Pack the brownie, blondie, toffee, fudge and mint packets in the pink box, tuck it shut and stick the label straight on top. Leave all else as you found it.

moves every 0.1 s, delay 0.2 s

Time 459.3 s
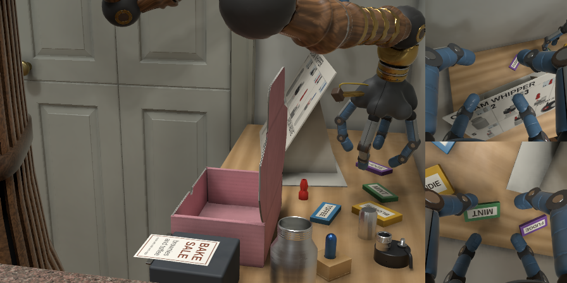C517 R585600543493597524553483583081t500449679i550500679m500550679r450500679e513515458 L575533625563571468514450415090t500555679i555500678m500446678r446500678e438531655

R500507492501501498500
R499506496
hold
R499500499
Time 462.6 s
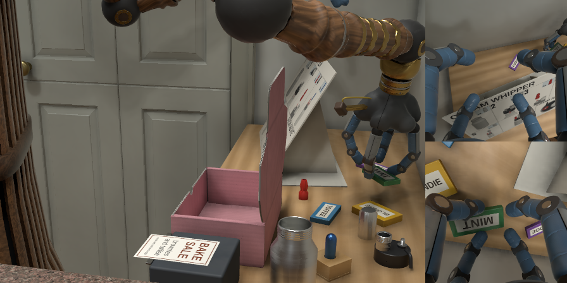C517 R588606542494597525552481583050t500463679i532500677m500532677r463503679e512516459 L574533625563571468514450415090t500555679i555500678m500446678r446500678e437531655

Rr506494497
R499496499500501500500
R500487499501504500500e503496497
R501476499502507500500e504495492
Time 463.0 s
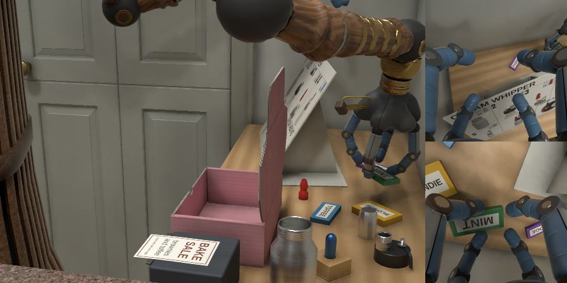C517 R587606542494597525552482583050t500463679i532500677m500532677r463503679e512516459 L575533625563571468514450415090t500555679i555500678m500446678r446500678e438531655

R502465500502510501500
R501456501502513501500
R499450502503516501500
R496449503503517501500
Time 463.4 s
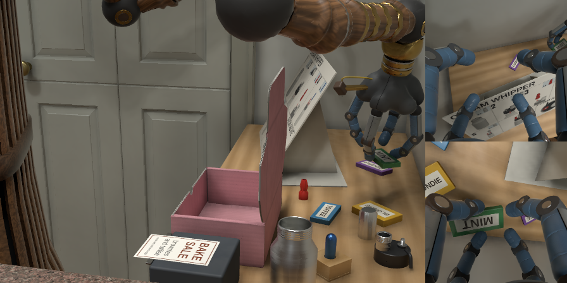C517 R589594542497596528563480575050t500463679i532500677m500532677r462502679e512515455 L575533625563571468514450415090t500555679i555500678m500446678r446500678e437531655

R493449503503517501500e498499491
R489451504503517501500e498499492
R485454504503518501500e495503495
R480457505503518501500e492506498
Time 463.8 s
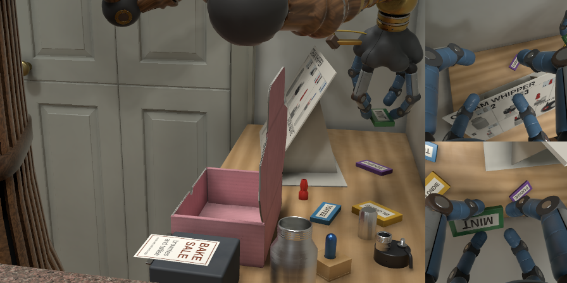C517 R587571544504595532580477555050t500463679i532500677m500532677r462502679e509516449 L574533625563571468514450415090t500555679i555500678m500446678r446500678e438531655

R474461507503518501500e489510500
R468465508503518500500e487512502
R462471508502517500500
R458478507502517500500
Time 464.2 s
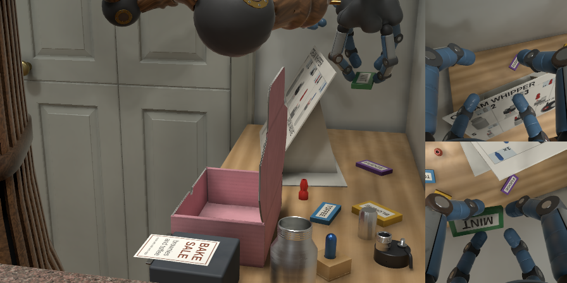C517 R578553546513593534592476530050t500463679i532500677m500532677r462502679e505519447 L575533625563571468514450415090t500555679i555500678m500446678r446500678e438531655

R455485505502518500500
R454492503501518500500e472522511
R453499501500518500500e468523512
R453506498500518501500e461525514
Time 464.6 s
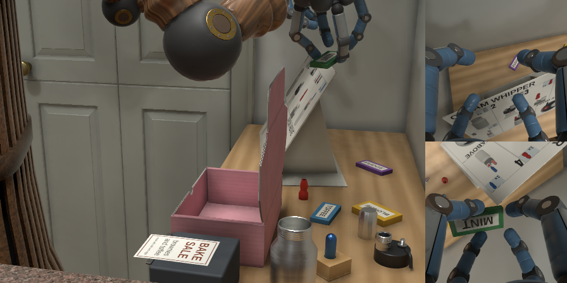C517 R560544549524592532597474503050t500463679i532500677m500532677r462502679e494528450 L574533625563571468514450415090t500555679i555500678m500446678r446500678e438531655

R454513495500517501500e454525515
R456517494499516501500e452522513
R460519493499515501500e466512499
R465520493499513501500e487500481
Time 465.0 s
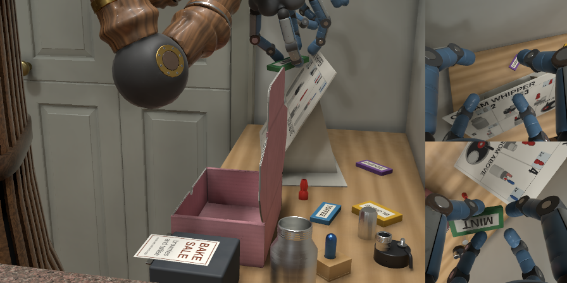C517 R541547548531591526594474477050t500463679i532500677m500532677r462502679e476539455 L574533625563571468514450415090t500555679i555500678m500446678r446500678e438531655

R467523490499513502500e502492469
R465528486499515503500e505488464
R464532481498516503500e496491469
R467533477498517503500e487495476
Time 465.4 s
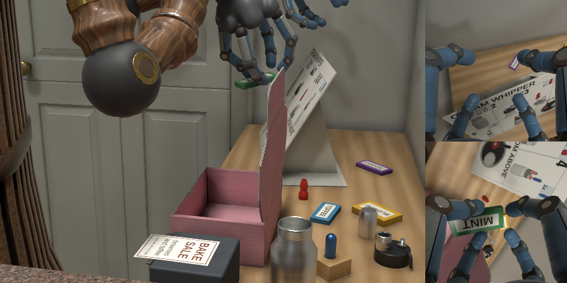C517 R528555545535592519588475459050t500463679i532500677m500532677r462502679e467541448 L574533625563571468514450415090t500555679i555500678m500446678r446500678e438531655

R474533473498518504500
R483533468499518505500
R492534464499517506500
R500533461498516506500
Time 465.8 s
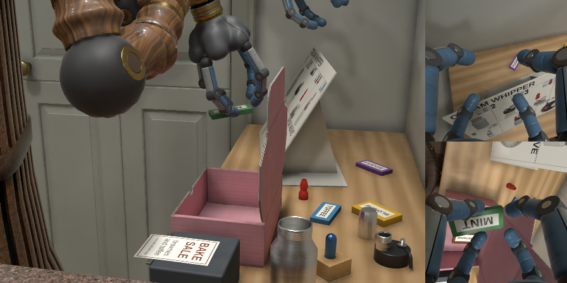C517 R514571533536593507573477435050t500463679i532500677m500532677r462502679e462537434 L574533625563571468513450415090t500555679i555500678m500446678r446500678e438531655

R505532461498515505500e489491480
R507533465499513505500e500487477
R505534471499510504500e501489482
R503534479499507502500e496496491
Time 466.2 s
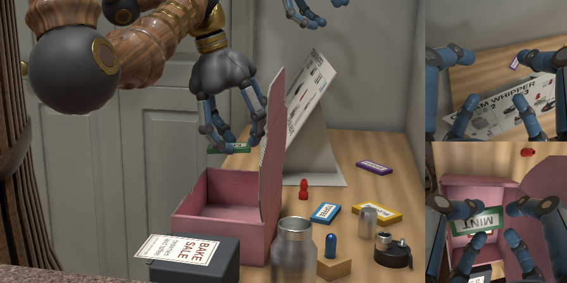C517 R514586516529596497556480420050t500463679i532500677m500532677r462502679e456533424 L575533625563571468514450415090t500555679i555500678m500446678r446500678e438531655

R501535487500505501500e494499497
R500537495500502501500
R499536499
R499530500
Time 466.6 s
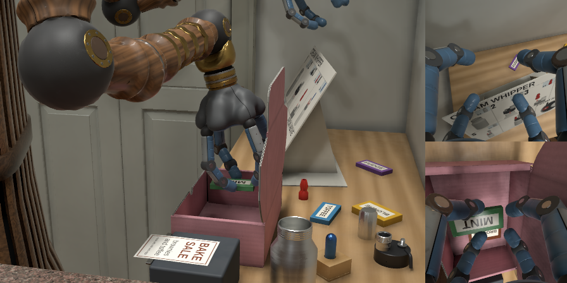C517 R516603508525597493548481415050t500463679i532500677m500532677r462502679e455530418 L575533625563571468514450415090t500555679i555500678m500446678r446500678e438531655

R499524500
R499518499
R499512499
R499505499
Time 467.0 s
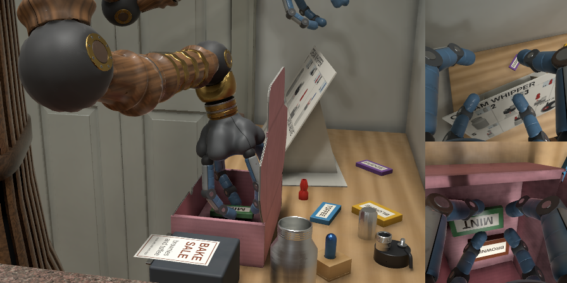C517 R516616508525597493549481415050t500463679i532500677m500532677r462502679e454531420 L575533625563571468514450415090t500555679i555500678m500446678r446500678e438531655

hold
hold
R499500500
hold
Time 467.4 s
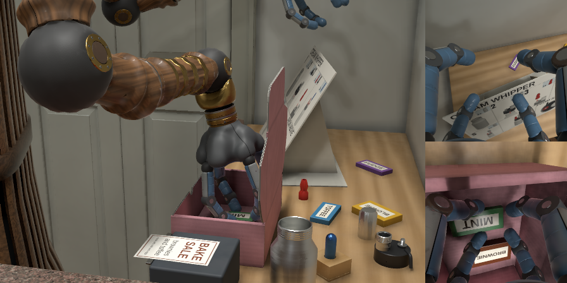C517 R516618508525597493549481415050t500463679i532500677m500532677r462502679e454532420 L575533625563571468514450415090t500555679i555500678m500446678r446500678e438531655

hold
R499500501
hold
hold
Rt500505498r505496499
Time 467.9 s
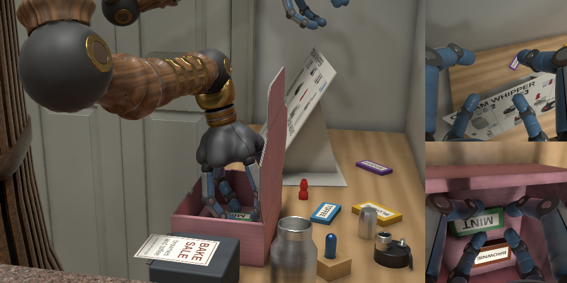C517 R516618509525597493549482415050t500463679i532500677m500532677r462502679e454532420 L575533625563571468514450415090t500555679i555500678m500446678r446500678e438531655

Rt500502499r502498499
Rt500499500r499500500
Ri501500500m500501500
Rt500498500i502500500m500502500r499499500
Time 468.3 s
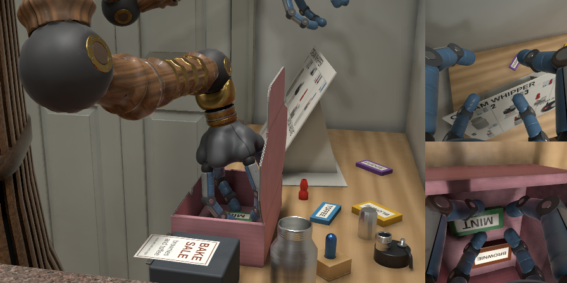C517 R516618509525597493549482415050t500463679i532500677m500532677r461503679e454532421 L575533625563571468514450415090t500555679i555500678m500446678r446500678e438531655

Rt500497500i504500500m500504500r498499499
Rt500495500i505500500m500505500r496499499
Rt500493500i508500501m500509501r494498500
Rt500493500i507500501r496498500
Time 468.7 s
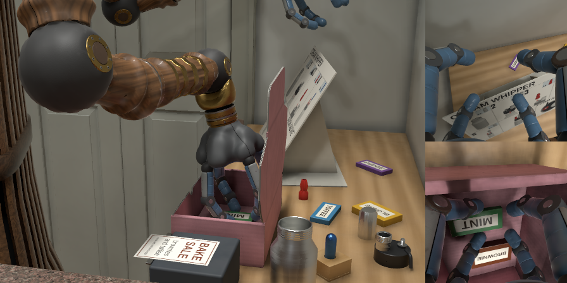C517 R516618509525597493549482415054t500461679i535500677m500534677r459503679e454532421 L575533625563571468514450415090t500555679i555500678m500446678r446500678e438531655

Ri506500502m500507502r499498501
hold
Rt500497501
Rt500499500i499500499m500499499r502500499
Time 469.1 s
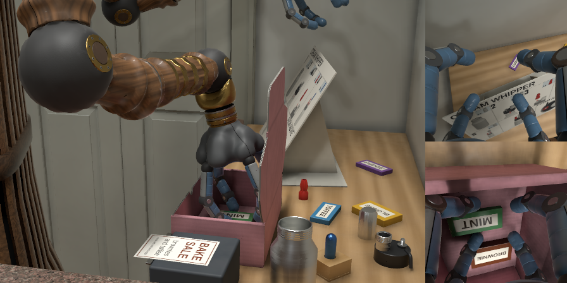C517 R516618509525597493549482415069t500455678i543500679m500543679r455500679e454532421 L575533625563571468514450415090t500555679i555500678m500446678r446500678e438531655

Rt500503499i495500498m500494498r506500498
Rt500501501i502500500m500501500r499500500
Ri503500501r499500501
hold
R499495499t500498501m500503501r498500501
R499487499i501500500r499500499
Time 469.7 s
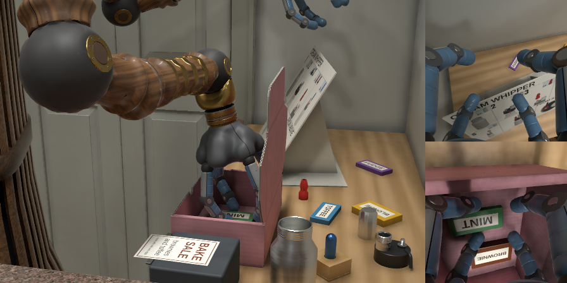C517 R515618509525597494549482415066t500457678i543500678m500542678r457500679e454532421 L575533625563571468514450415090t500555679i555500678m500446678r446500678e438531655

R500474499m500501500r499500500
R500462500
R498455503500499499500
R496453509499496499500
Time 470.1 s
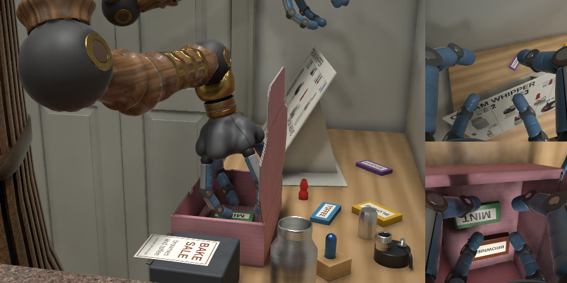C517 R515612509525597494549482415070t500455679i545500679m500545679r456500679e454531419 L575533625563571468514450415090t500555679i555500678m500446678r446500678e438531655

R493457518498491499500t500495500i505500500m500505500r495500500
R490467527497486498500t500494499i507500500m500506500r494500499
R489475533497483497500i506500500
R488481535497482497500m500503500r497500500
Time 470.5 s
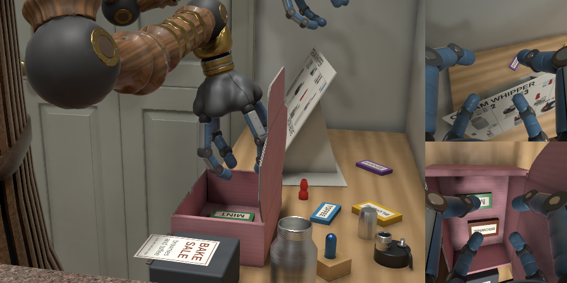C517 R514592513527596495555480419072t500454679i546500679m500546679r454500679e458530419 L574533625563571468514450415090t500555679i555500678m500446678r446500678e438531655

R490484533497482497500t500499500
R492485531497483497500
R496485528498483497500
R501484525498482497500
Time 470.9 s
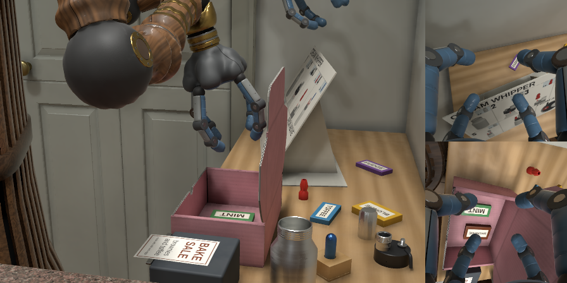C517 R510583527532595498573474437082t500449678i551500679m500551679r449500679e467533428 L575533625563571468514450415090t500555679i555500678m500446678r446500678e438531655

R506483522498482497500
R510483520498483498500
R514482518498483498500
R517481516498482498500
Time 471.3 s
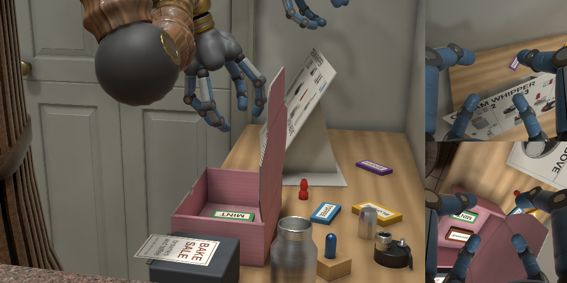C517 R511576539535593503586469460083t500449679i551500679m500551679r449500679e475533436 L574533625563571468514450415090t500555679i555500678m500446678r446500678e438531655

R519481513498482498500
R522481511498482498500
R525481510498482498500
R526481509499483498500
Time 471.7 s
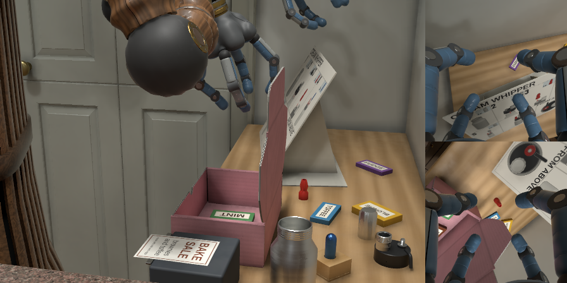C517 R518568547536593509593466486083t500449679i551500679m500551679r449500679e484531441 L575533625563571468514450415090t500555679i555500678m500446678r446500678e438531655

R527481506499483498500
R528482504498482498500
R528484502498482498500e528475492
R527487500498482498500e525474489
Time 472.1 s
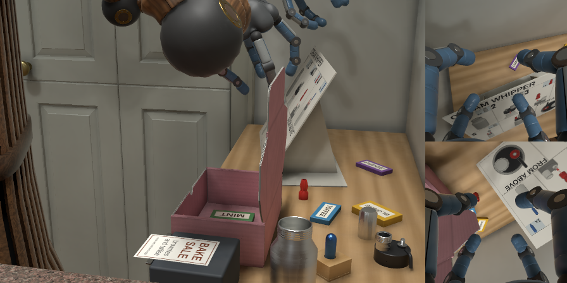C517 R530560552535593515592463513083t500449679i551500679m500551679r449500679e496524441 L575533625563571468514450415090t500555679i555500678m500446678r446500678e438531655

R526489497498483498500e521475487
R526491494498483498500
R526493492498482498500
R525494489498482499500
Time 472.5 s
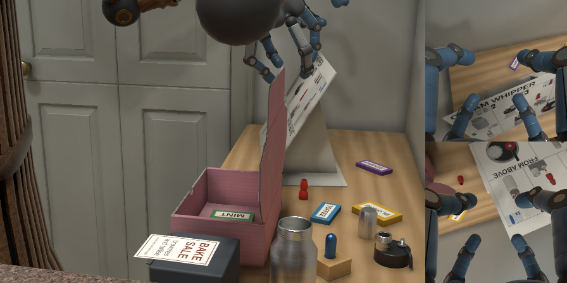C517 R543554552532592520584462539083t500449679i551500679m500551679r449500679e507513438 L575533625563571468514450415090t500555679i555500678m500446678r446500678e438531655

R525496486498483499500
R525499484498483498500
R524502481498482498500e505477480
R523505479498482498500e504477480
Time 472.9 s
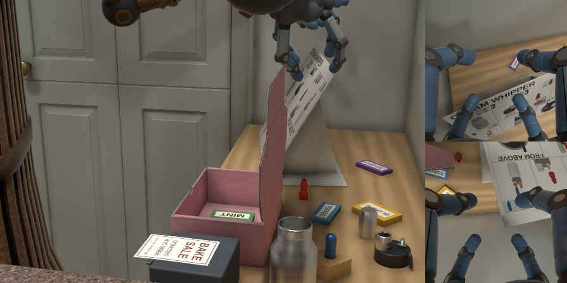C517 R554552548528593525569463562083t500449679i551500679m500551679r449500679e513503430 L575533625563571468514450415090t500555679i555500678m500446678r446500678e438531655

R521508477498483498500
R517511478498483498500
R512515478497483497500
R507520479497483496500
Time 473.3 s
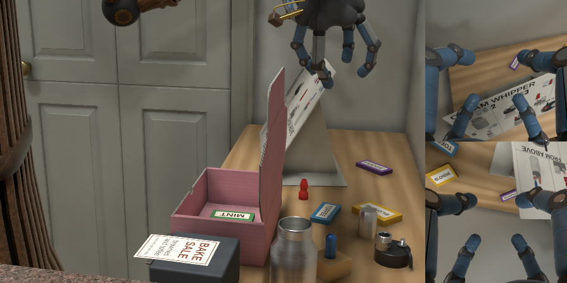C517 R565555540523593528549464579083t500449679i551500679m500551679r449500679e514493421 L575533625563571468514450415090t500555679i555500678m500446678r446500678e438531655

R504524479498483496500
R499528480498483496500
R495531480497483496500e494496489
R491534481497483496500e494497491
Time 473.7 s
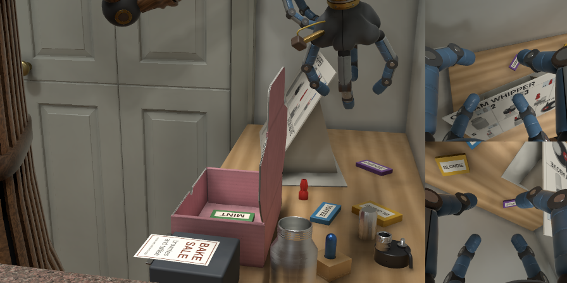C517 R569564531520593531524465591083t500449679i551500679m500551679r449500679e511490415 L575533625563571468514450415090t500555679i555500678m500446678r446500678e438531655

R488538482497483495500e491502492
R484542483498483495500e489506493
R482542484498484495500e490506494
R481538486498486495500
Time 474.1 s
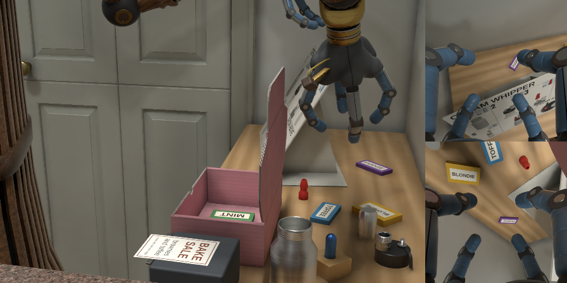C517 R566579523518593532496469595083t500449679i551500679m500551679r449500679e507489410 L575533625563571468514450415090t500555679i555500678m500446678r446500678e438531655

R483532488498489496500
R487524492499493498500
R491514496499496499500
R496505498
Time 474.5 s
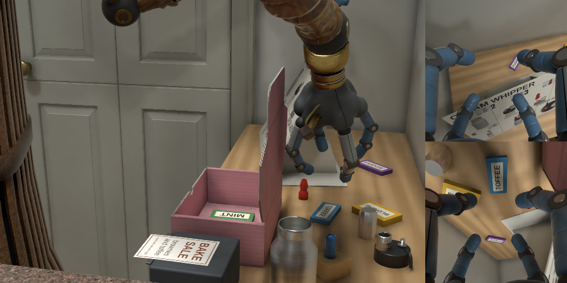C517 R558597516518593533473472592083t500449679i551500679m500551679r449500679e502492407 L574533624563571468514450415090t500555679i555500678m500446678r446500678e438531655

hold
R499499500500500500500
hold
R501502503t500501500i498500500m500498500r502500500
R504509509t500504499i494500498m500493498r507500498
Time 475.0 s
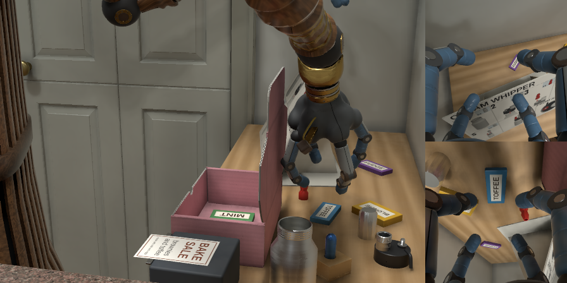C517 R556600515517593533470473591083t500449679i551500679m500551679r449500679e501493407 L575533625563571468514450415090t500555679i555500678m500446678r446500678e438531655

R507517516t500501500i499500500m500498500r502500500
R510524522500500499500t500503500i495500499m500495499r506500499
R510526521t500499501i501500501m500502501r498500501
R506524515
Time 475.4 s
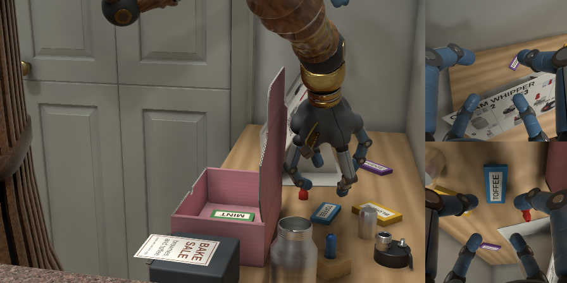C517 R558605519517593533470473591076t500451678i548500678m500547678r453500678e503496411 L574533624563571468514450415090t500555679i555500678m500446678r446500678e438531655

R503520508
R501515502
R499509499m500501500
R499503499
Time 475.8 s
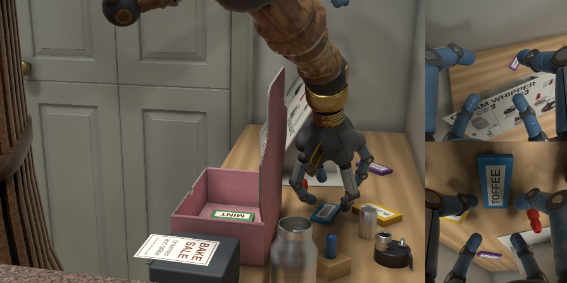C517 R562616526517593533469473591078t500451679i548500679m500548679r452500679e506503421 L575533625563571468514450415090t500555679i555500678m500446678r446500678e438531655

hold
hold
R498502500t500504501i495500500m500494500r506500500
R497503499t500510501i489500500m500489500r511500500
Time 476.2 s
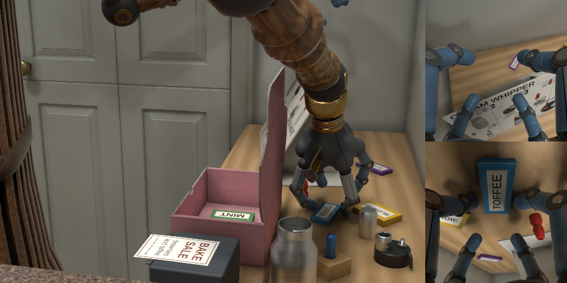C517 R562618526518593532469474592077t500452678i548500679m500549679r451500679e506504422 L574533624563571468514450415090t500555679i555500678m500446678r446500678e438531655

R497503499t500511500i489499500m500488500r512500500
R497503499t500501500i498499500m500498499r503500499
R497503499t500502499i495499498m500495498r506500498
R497503499501500501500t500501499
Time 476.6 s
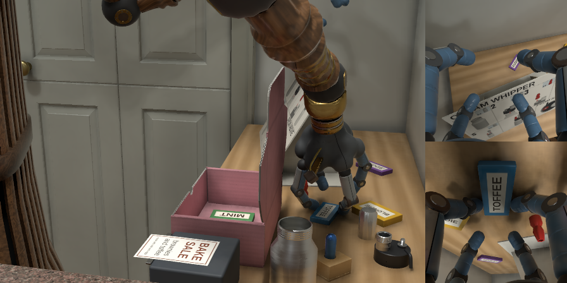C517 R562618525518593532469474592060t500461679i541501679m500541679r460500679e505504422 L575533625563571468514450415090t500555679i555500678m500446678r446500678e438531655

Rt500502500i495498499m500495499
R497501499
R496495499
R496487497
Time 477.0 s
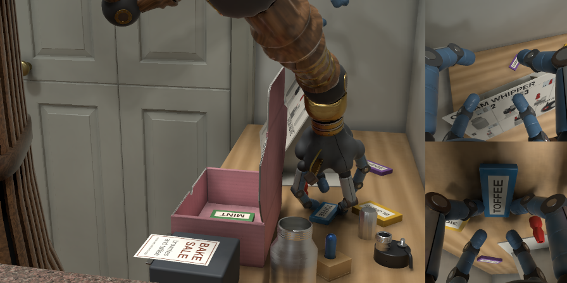C517 R562619525518593532469474592054t500463677i539502678m500536677r465500677e505504421 L575533625563571468514450415090t500555679i555500678m500446678r446500678e438531655

R495478491t500503500i495497499m500498500r502500500
R492474486
R491477486
R493483488
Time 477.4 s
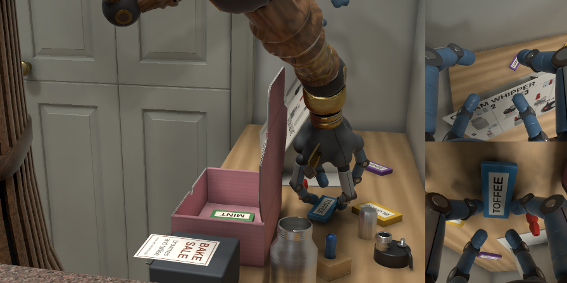C517 R560614523518593533470473592053t500462678i539502678m500535677r466500677e504501417 L575533625563571468514450415090t500555679i555500678m500446678r446500678e438531655

R495491493t500504498i495496498
hold
hold
hold
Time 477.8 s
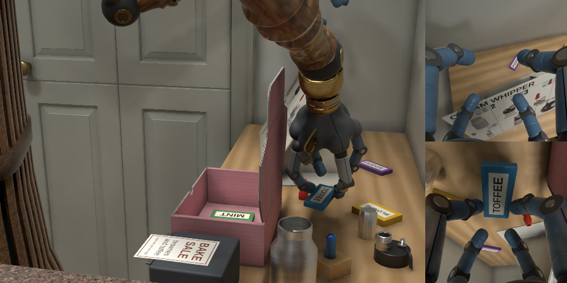C517 R558606518518593533470473591051t500462679i538502678m500533677r467500677e502497411 L574533624563571468514450415090t500555679i555500678m500446678r446500678e438531655

hold
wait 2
R499498500
hold
hold
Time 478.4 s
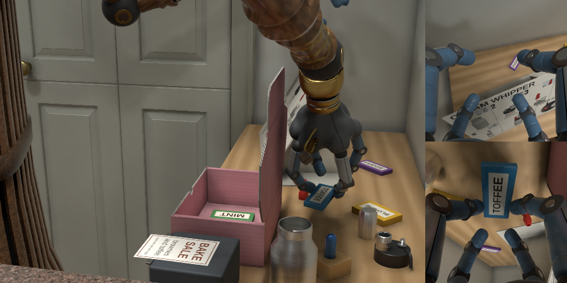C517 R558606518517593533470473591051t500462678i538502678m500533677r467500677e502497411 L575533625563571468514450415090t500555679i555500678m500446678r446500678e438531655

hold
R501490502500501500500
R504480505500503500500t500503499i496495499e508492501
R507470508499504500500
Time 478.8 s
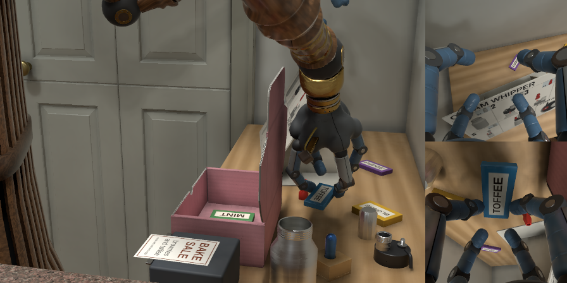C517 R558606518517593533470473591051t500462678i538502678m500533677r467500677e502497411 L575533625563571468514450415090t500555679i555500678m500446678r446500678e438531655

R509462510499505500500
R510456512499506500500
R509453514499506500500
R508451516499507500500
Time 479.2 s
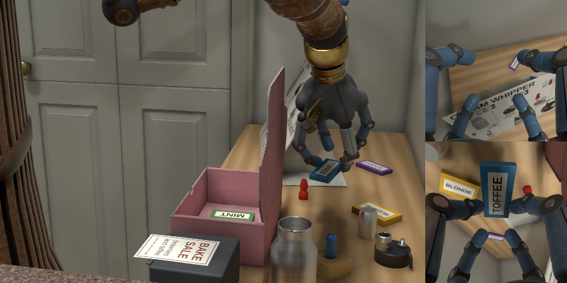C517 R562591522520593531476474594052t500462679i539501679m500533677r467500677e505493410 L575533625563571468514450415090t500555679i555500678m500446678r446500678e438531655

R506451517499508500500
R502452519499509499500e518487512
R498453520500510499500e518488514
R491455523500511498500
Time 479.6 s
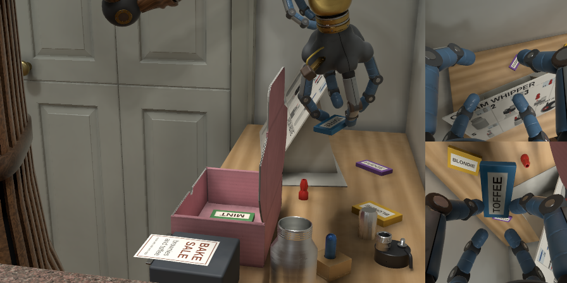C517 R565570529523593527488475596052t500462679i539501679m500533677r467500677e511487413 L575533625563571468514450415090t500555679i555500678m500446678r446500678e438531655

R482461526500512497500
R471472528501514497500
R460484527502515496500
R453495521502515496500
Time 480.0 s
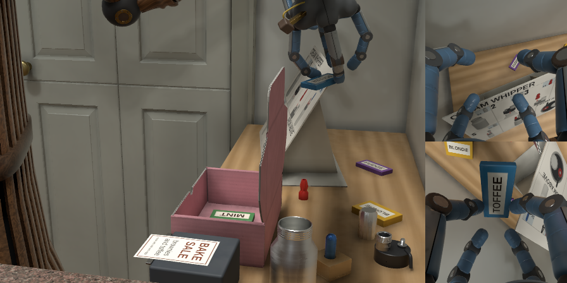C517 R560551539531592523504475597052t500462679i539501679m500533677r467500677e518484420 L575533625563571468514450415090t500555679i555500678m500446678r446500678e438531655

R450504514502516496500
R450513505502517497500e489533521
R452521496501517498500e484532515
R455526488501516499500e479531508
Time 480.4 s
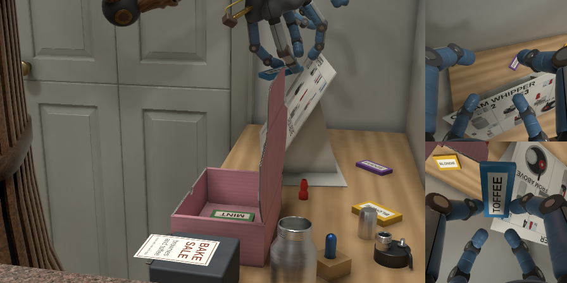C517 R541550547541590517526471592051t500462679i539501679m500533677r467500677e518496431 L574533625563571468514450415090t500555679i555500678m500446678r446500678e438531655

R459529483501515500500e476528501
R464531478500515501500e474524495
R469532474500515501500
R477533469500515502500
